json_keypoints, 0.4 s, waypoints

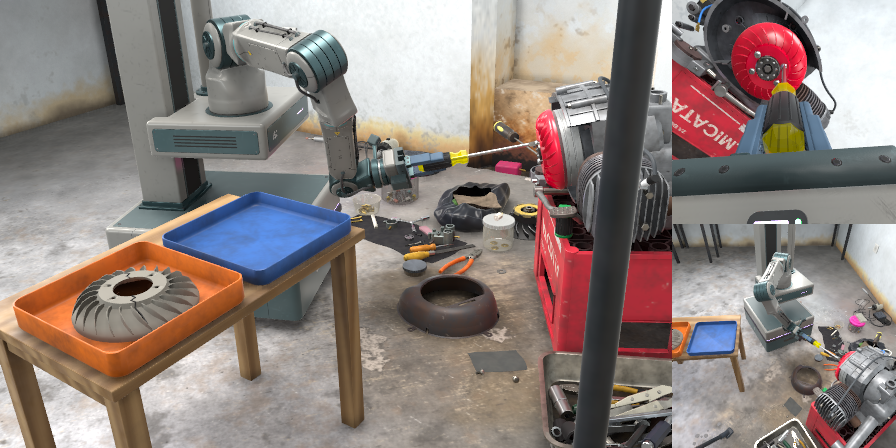R 557 -58 394, 98 13 18, -5 -63 77, 31. Base. Camera 746 -1589 952, -25 87 -42, 97 25 -6
{"arm": {"points": [440.5, -74.2, 372.6, 558.8, -42.1, 374.2, 556.1, -74.3, 413.4]}, "base": [0.0, 0.0, 0.000]}

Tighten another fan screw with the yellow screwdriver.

{"arm": {"points": [441.8, -72.6, 370.9, 557.7, -37.9, 384.5, 559.8, -75.5, 400.9]}}
